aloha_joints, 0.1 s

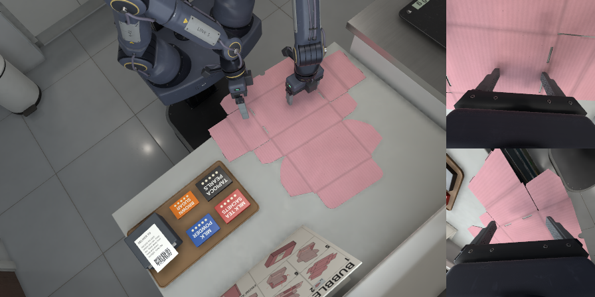R joints -45 34 -4 126 -57 35 35, 353 -29 70, 32 -7 -94, -77 56 -31, 108. L joints -11 39 -4 110 -28 37 25, 433 150 18, 0 -1 -100, 12 99 -1, 90. Torso joints 478. Base. Camera 821 -306 1051, -37 12 -92, 61 78 -14
[-0.200, 0.687, -0.078, 1.915, -0.495, 0.651, 0.431, 0.82, -0.784, 0.602, -0.065, 2.207, -1.000, 0.603, 0.619, 0.98, 0.478, 0.000, 0.000, 0.000]

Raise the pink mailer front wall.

[-0.194, 0.712, -0.087, 1.915, -0.503, 0.622, 0.435, 0.82, -0.866, 0.610, -0.032, 2.242, -1.045, 0.628, 0.606, 0.98, 0.478, 0.000, 0.000, 0.000]
